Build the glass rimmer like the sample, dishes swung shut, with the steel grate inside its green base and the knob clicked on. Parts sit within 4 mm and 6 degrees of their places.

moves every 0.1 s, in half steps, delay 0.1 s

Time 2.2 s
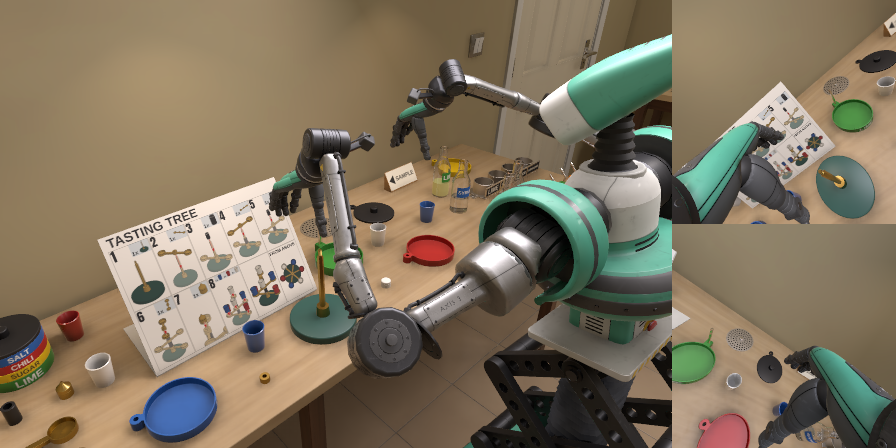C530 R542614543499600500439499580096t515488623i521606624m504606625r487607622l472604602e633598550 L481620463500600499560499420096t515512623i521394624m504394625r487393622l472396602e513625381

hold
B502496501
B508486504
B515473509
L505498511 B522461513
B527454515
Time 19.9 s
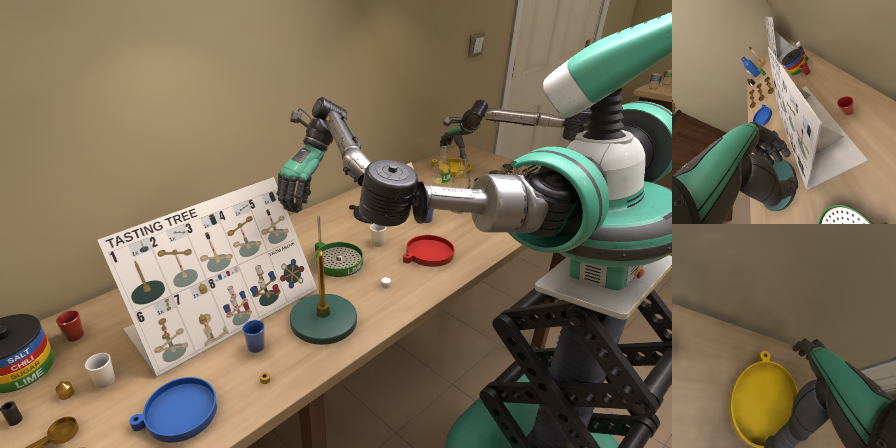C530 R602674674500600500470500595096t515463606i521630607m504631608r487631604l469625583e677621597 L472634508500600500571500570030t515476624i521431625m504430625r488430621l472428609e519597447

R500512500
R499526498498502501500
R501542498
R502550499
R500542500
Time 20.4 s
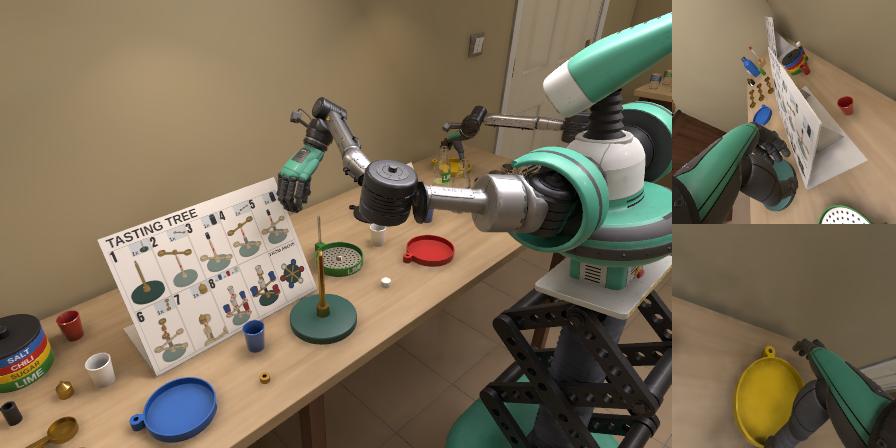C530 R602681673500600499471501596096t515463606i521630607m504631608r487631604l469625583e676623596 L472634508500600500571500570030t515476624i521431625m504430625r488430621l472428609e519597447

R499526498
R499512498
hold
hold
Rt500503502i500497503m500497503r500498503l501498502
Rt500505505i500495505m500495505r500495505l502497504
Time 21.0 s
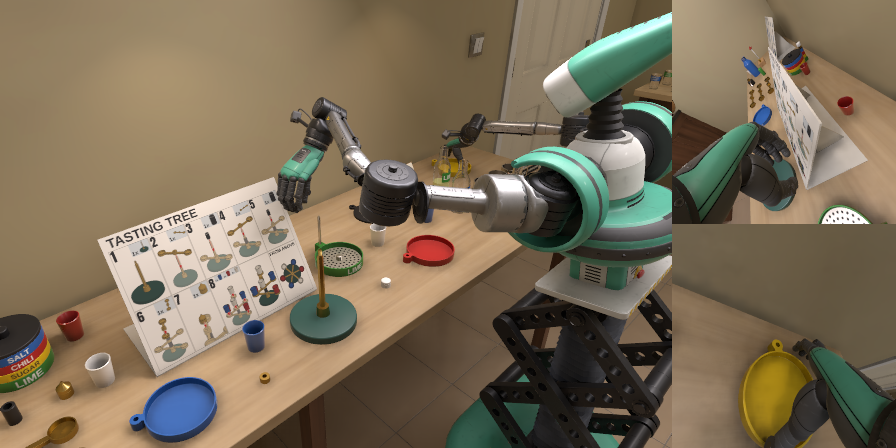C530 R602686673500600499471501596096t515463607i521630607m504631608r487630604l469625584e675625596 L472634508500600500571500570030t515476624i521431625m504430625r488430621l472428609e519597447

Ri500494504m500495504l501497504
Rt500503503i500493505m500494504r500494505
Rt500503502i500494504m500495504r500495504l501496504
Rt500503502m500495504r500494504l501496504
Rt500503502i500496503m500495504r500494504l501496504
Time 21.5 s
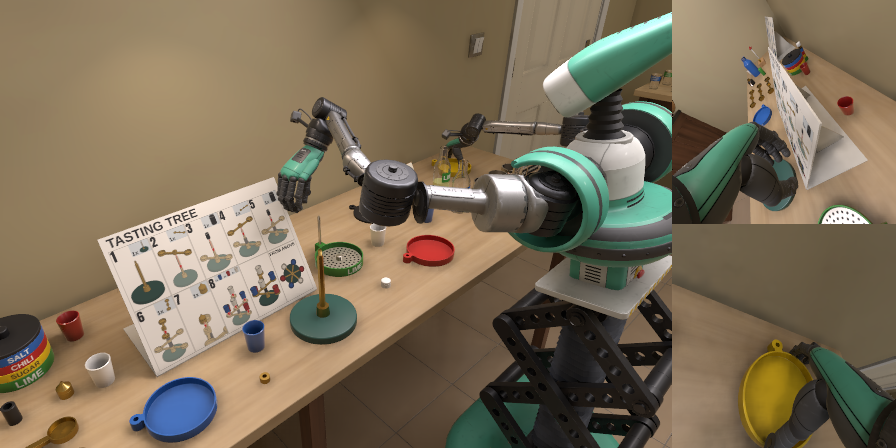C530 R602686673500600499471501596096t515470612i521620615m504622615r487622612l471619590e675625596 L472634508500600500571500570030t515476624i521431625m504430625r488430621l472428609e519597447

Rt500503502i500497503m500495504r500495504l501497503
Rt500503502i500499502m500495504r500496503l500497503
Rt500498499i500502499m500494504r500495503l500496504
Rt500506503i500494502m500497500l500494505
Rt500517507i500489504m500495500
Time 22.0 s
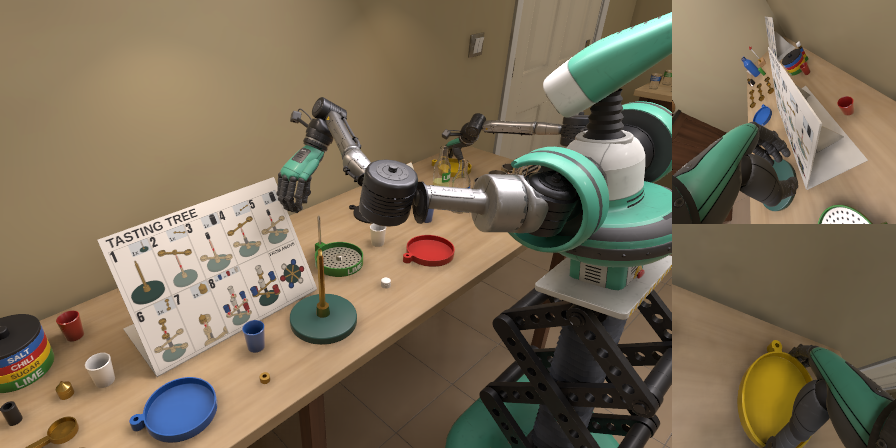C530 R602685673500600500471500596096t516471614i521619616m504616621r488614617l472614596e675625596 L472634508500600500571500570030t515476624i521431625m504430625r488430621l472428609e519597447

R502498499t500526510i500485505m500494500
R500486500i500487505m500493501
R500468500t500524508i499484506m500489503r500496502l500498502
R498434499r500495502
R497406495501502502500t499523507
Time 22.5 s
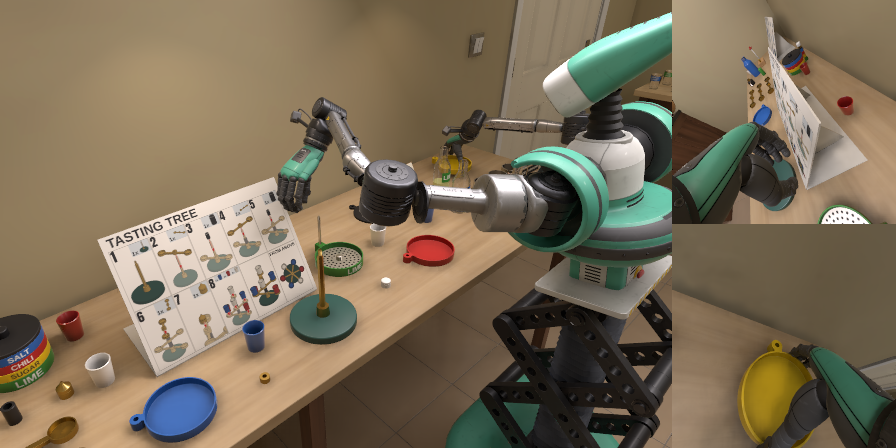C530 R602681673500600499471501596096t517476617i521617617m504617619r487613618l472609599e676624596 L472634508500600500571500570030t515476624i521431625m504430625r488430621l472428609e519597447

R493388487
R488384478500504500500t497523506r501495502
R478388464500506500500
R468398450499508498500
R457412433499510498500t497521506i500482506r501494502
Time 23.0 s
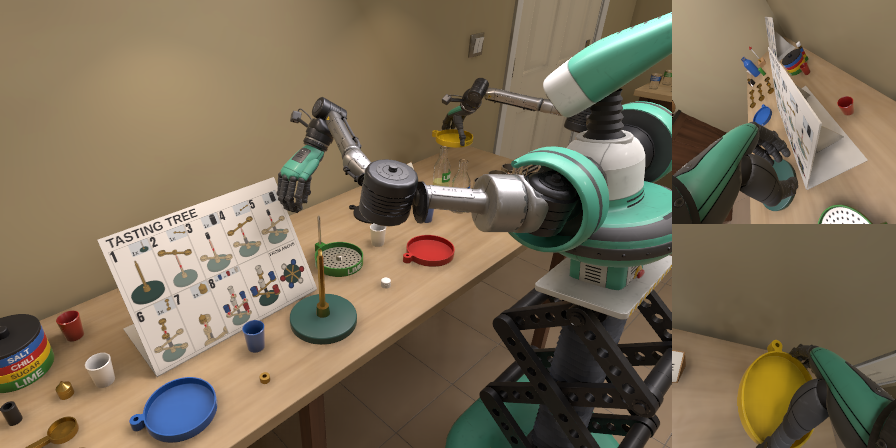C530 R599651667499600500475500597096t517477617i521617617m504617620r487613619l472607601e678615598 L472634508500600500571500570030t515476624i521431625m504430625r488430621l472428609e519597447

R450426418500514500500
R443448408500516500500
R437464403500516500500
R434480399498516499500t496520506m501489503
R434492397498516499500e436502492
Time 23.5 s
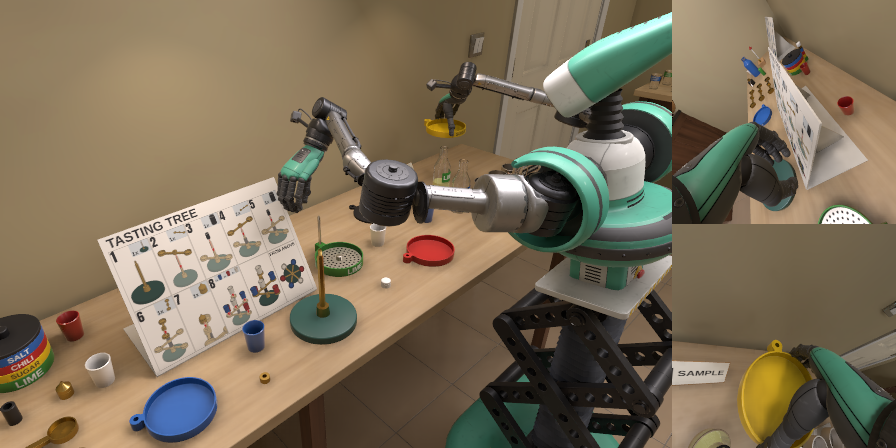C530 R584636644499600500488500599096t516477617i521617617m504617620r487613619l472607601e670609598 L472634508500600500571500570030t515476624i521431625m504430625r488430621l472428609e519597447

R435500395500516500500
R435504395500518500500e430492485
R436510397500518500500e427468482
R436514399500516500500e430452477
R443524408498514501500e435452474
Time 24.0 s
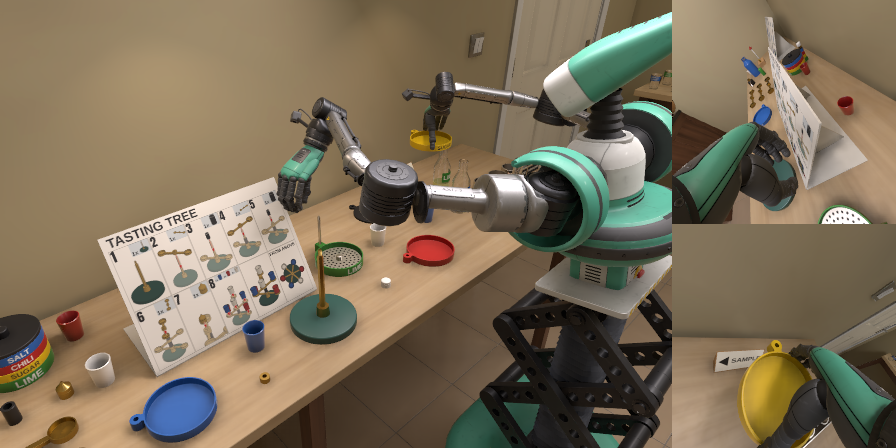C530 R567637615499600500505500600096t516476617i521617617m504617620r488613619l472607601e652606595 L472634508500600500571500570030t515476624i521431625m504430625r488430621l472428609e519597447

R452532421498514501500e443464472
R471534452t496519505i499482506m500489502r501493502e459486480
R486528479500504500500
R496518493
hold
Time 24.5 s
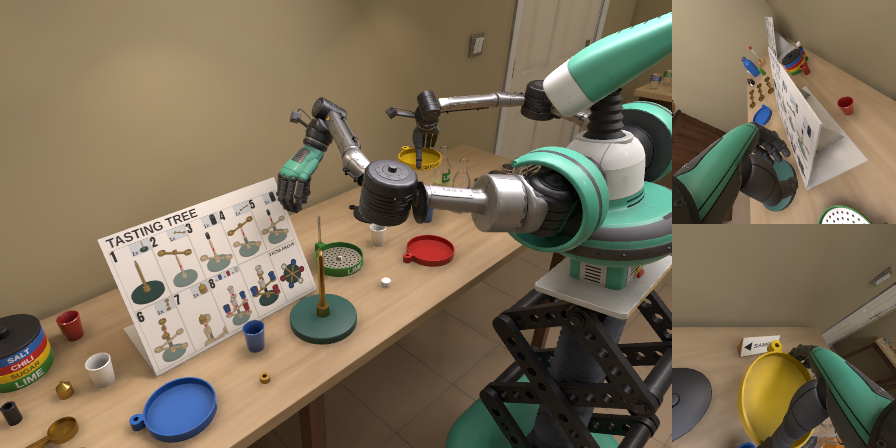C530 R558646601499600500514500599096t516477617i521617617m504617620r488612619l472607601e640599589 L472634508500600500571500570030t515476624i521431625m504430625r488430621l472428609e519597447

hold
hold
B500502501
B498508505
Rt496517505i499481506 B496516510
L496502493500500500500 B493524515
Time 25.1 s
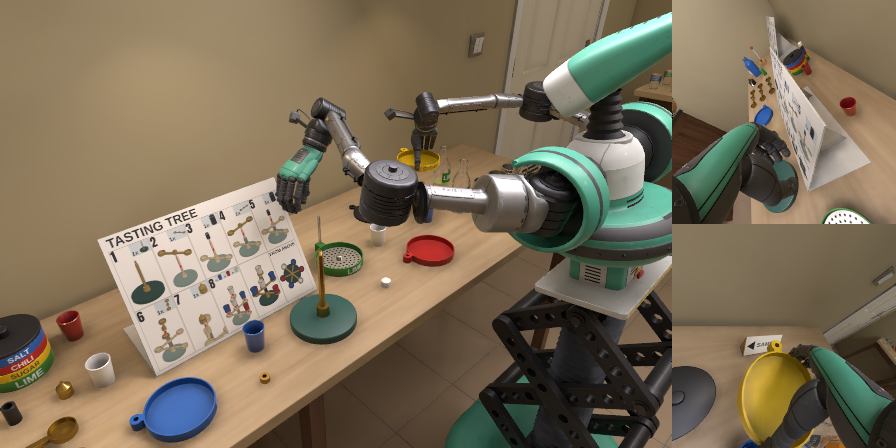C530 R556646599499600499513501599096t516477617i521617617m504617620r488612619l472607601e638600588 L471633505500600499570500571030t515476624i521431625m504430625r488430621l472428609e519597445

B491532519
B489539523
B488544526
B487547528
B486548530
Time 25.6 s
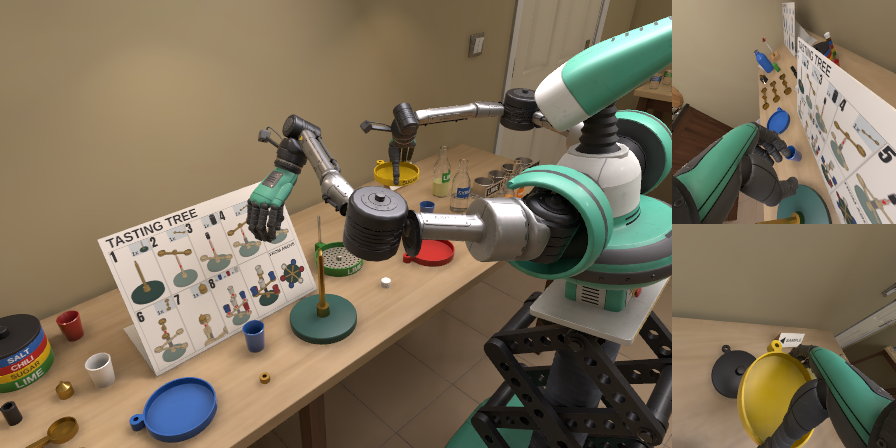C530 R535646573499600500504501600096t516476617i521616617m504617620r488612619l472607601e620600571 L458634472500600499564500577030t515476624i521431625m504430625r488430621l472428609e512597419

B486549530
Rt496516505i499481507r501493502 B486548530
B487546528
B488542526
B490537522
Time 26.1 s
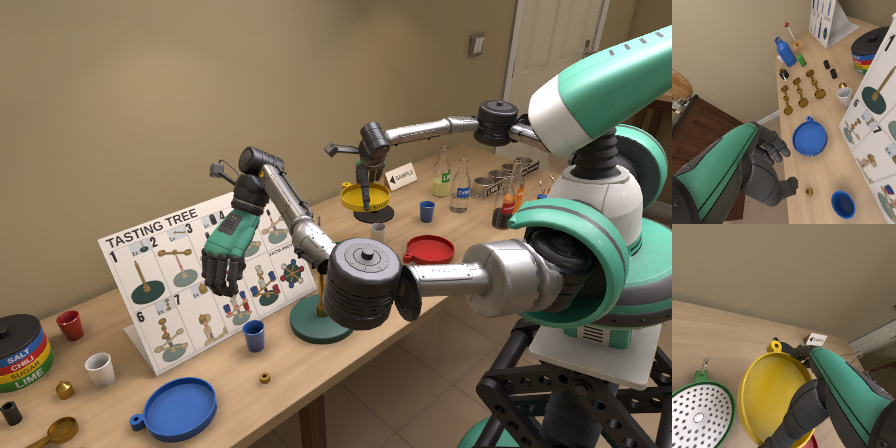C530 R511646536499600500493500600096t516476617i521616618m504616620r488612619l472607601e595600544 L445634428500600500555500583030t515476624i521431625m504430625r488430621l472428609e505597381

B492530519
B494523514
R503500505 B496515509
hold
hold
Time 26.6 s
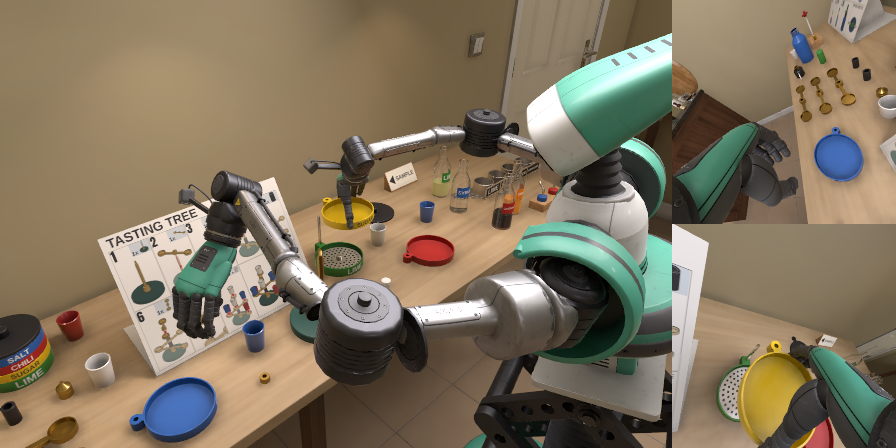C530 R500646517499600500488500599096t515476617i521616618m504616620r488612619l472607601e583600528 L441634405500600500551500586030t515476624i521431625m504430625r488430621l472428609e503597360

hold
hold
Rt497515504i499480506r501493503
hold
hold
